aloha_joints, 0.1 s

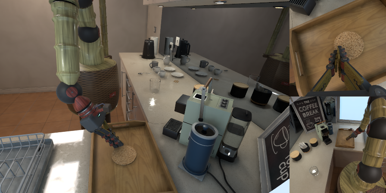R joints 49 35 32 90 65 38 49, 524 -340 38, 47 30 -83, 42 -90 -9, 0. Torso joints 368. Camera 856 -714 520, -44 77 -47, 85 52 5
[0.864, 0.608, 0.558, 1.563, 1.131, 0.660, 0.862, 0.00, 0.368]

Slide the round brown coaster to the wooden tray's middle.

[0.856, 0.619, 0.551, 1.550, 1.130, 0.660, 0.874, 0.00, 0.368]
